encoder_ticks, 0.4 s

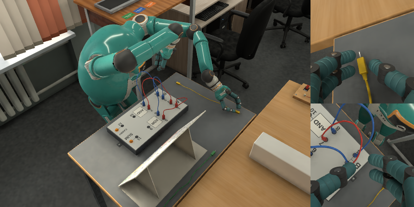R joints 140 55 -89 104 -35 93 134, 321 -60 262, -38 -2 -93, -50 85 18, 16, tips 0 -17 145, 12 16 146, -12 17 146. L joints 106 35 -97 74 -140 44 -33, 735 20 31, 77 -15 -61, -44 -82 -35, 17, tips 0 17 145, 12 -17 147, -12 -17 146. Torso joints 433. Base. Camera 823 -1053 1109, -34 62 -71, 90 43 -5
3642,2675,1031,3237,1646,3112,3568,16,0,-17,145,12,16,146,-12,17,146,3259,2451,941,2891,458,2546,1674,17,0,17,145,12,-17,147,-12,-17,146,433,0,0,2048

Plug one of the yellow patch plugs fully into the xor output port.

3642,2675,1031,3237,1646,3111,3568,16,0,-17,145,12,15,146,-12,17,146,3245,2439,940,2873,444,2537,1680,17,0,17,145,12,-17,147,-12,-17,146,433,0,0,2048
